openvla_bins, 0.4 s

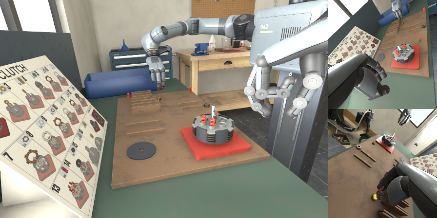R -17 -110 871, 6 92 38, 20 37 -91, 4, tips 16 36 123, 24 57 125, 6 56 124, -13 41 59. L 189 -3 304, 6 92 38, 82 17 -55, 19, tips 17 -29 124, 25 -65 125, 6 -64 125, -13 -40 67. Base. Camera 310, -6 -92 -38

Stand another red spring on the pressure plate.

157 147 50 130 153 140 0 128 128 128 128 128 128 128 128 128 128 129 127 128 128 128 128 128 128 52 128 128 128 128 128 128 128 128 128 128 128 128 128 128 128
